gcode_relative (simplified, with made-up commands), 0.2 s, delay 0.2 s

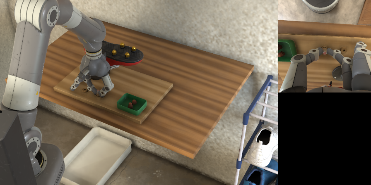R 534 -112 44, 0 0 -100, 35 94 0, 10, tips 0 -17 174, 30 106 172, 0 16 176, -30 108 169. Camera -824 -575 1211, 75 17 -64, 19 -98 -3

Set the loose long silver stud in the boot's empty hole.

G91 G1 X2.1 Y0.7 Z26.4 A0.0 B0.0 C2.0 S0.0
M100 (ring) 0.0 -4.7 2.1
